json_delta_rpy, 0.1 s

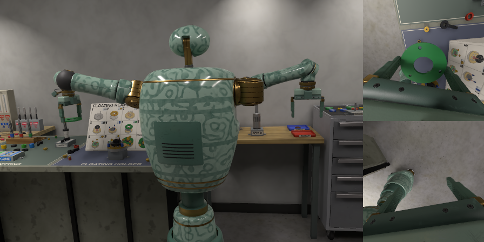R 320 -476 224, 0 0 -100, 0 -100 0, 110. L 209 714 231, 0 0 -100, 98 -19 0, 107. Base. Camera -1184 -335 511, 94 29 -20, 28 -96 -6

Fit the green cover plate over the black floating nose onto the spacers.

{"left": {"grip": 0.88}, "base": {"forward": 15.2, "left": -16.5, "turn_left": 1.3}}
